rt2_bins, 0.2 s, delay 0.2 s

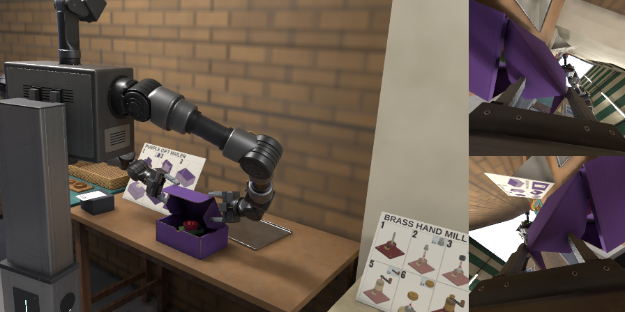R 375 -341 189, 27 93 -26, -28 -19 -94, 81. L 429 -139 188, -20 -95 -26, 10 -28 96, 82. Base. Camera -987 -1004 787, 89 38 -25, 40 -91 5

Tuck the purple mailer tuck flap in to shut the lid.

0 124 128 124 123 129 128 70 125 129 125 130 119 125 66 128 128 128
